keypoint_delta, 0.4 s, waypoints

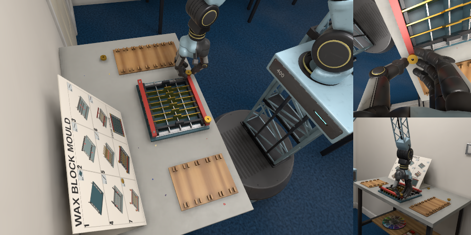R 137 743 678, 1 100 0, -100 1 6, 17, tips 0 -20 175, 30 14 178, 0 20 178, -30 13 178. Camera 1610, 10 86 51, 99 -11 0

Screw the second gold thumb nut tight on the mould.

R504500500481500490521500507t500515495i500491497m500493497r500492497
